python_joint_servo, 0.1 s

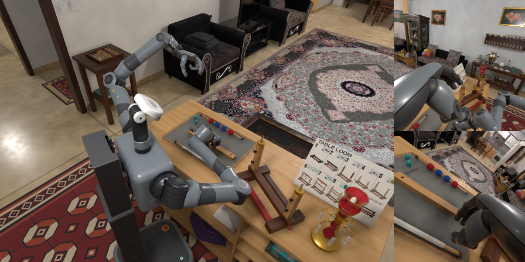R joints 65 28 -71 117 35 -86 82, 479 120 151, -3 6 -100, 96 28 -2, 24, tips 17 26 123, 25 67 124, 6 67 125, -13 40 67. L joints 58 112 -18 98 164 -75 15, 430 254 582, -23 -72 -66, -88 45 -18, 54, tips 17 -11 123, 27 -82 125, 6 -82 124, -13 -40 67. Torso joints 571. Base. Camera -153 -751 1223, 39 64 -66, 86 -51 2
right.servo_j([1.126, 0.494, -1.242, 2.035, 0.607, -1.504, 1.431])
right.gripper.move(0.024)
right.move_thumb(0.017, 0.026, 0.123)
right.move_index(0.025, 0.067, 0.124)
right.move_middle(0.006, 0.067, 0.125)
right.move_ring(-0.013, 0.040, 0.067)
left.servo_j([1.015, 1.949, -0.307, 1.704, 2.862, -1.306, 0.270])
left.gripper.move(0.054)
left.move_thumb(0.017, -0.011, 0.123)
left.move_index(0.027, -0.082, 0.125)
left.move_middle(0.006, -0.082, 0.124)
left.move_ring(-0.013, -0.040, 0.067)
torso.move(0.571)
base.move(0.000, 0.000, 0.000)

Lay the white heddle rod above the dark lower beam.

right.servo_j([1.146, 0.376, -1.320, 1.955, 0.554, -1.485, 1.491])
right.move_thumb(0.016, 0.027, 0.124)
left.servo_j([1.017, 1.946, -0.305, 1.702, 2.859, -1.307, 0.274])
left.gripper.move(0.055)
left.move_thumb(0.017, -0.012, 0.123)
left.move_index(0.026, -0.082, 0.125)
torso.move(0.570)
